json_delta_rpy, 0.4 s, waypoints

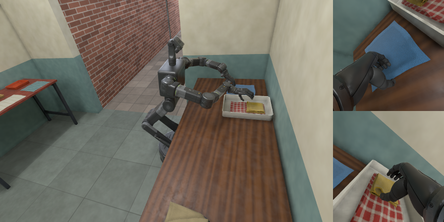R 645 41 88, 50 5 -86, 87 0 50, 60, tips 15 8 125, 21 83 125, 4 83 125, -12 82 122, -28 84 109. L 483 300 43, -14 5 -99, -99 0 14, 43, tips 15 -18 124, 21 -76 125, 4 -76 125, -12 -76 122, -28 -79 109. Base. Camera 508 -1387 986, -33 75 -58, 94 31 -13

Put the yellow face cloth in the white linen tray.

{"right": {"position": {"x": -9.7, "y": 2.9, "z": -12.2}, "rotation": {"roll": 0.4, "pitch": -8.8, "yaw": 0.0}, "grip": 0.52, "thumb": {"thumb_x": 0.0, "thumb_y": 3.7, "thumb_z": -0.9}, "index": {"index_x": 0.0, "index_y": -4.2, "index_z": 0.0}, "middle": {"middle_x": 0.0, "middle_y": -4.6, "middle_z": 0.0}, "ring": {"ring_x": 0.0, "ring_y": -5.0, "ring_z": 0.0}, "little": {"little_x": 0.5, "little_y": -4.7, "little_z": -0.2}}, "left": {"position": {"x": 0.1, "y": -0.1, "z": 0.0}, "thumb": {"thumb_x": 0.2, "thumb_y": 0.1, "thumb_z": 0.0}, "index": {"index_x": 0.0, "index_y": -0.1, "index_z": 0.0}, "ring": {"ring_x": 0.0, "ring_y": 0.2, "ring_z": 0.0}, "little": {"little_x": -0.1, "little_y": -0.2, "little_z": 0.0}}}
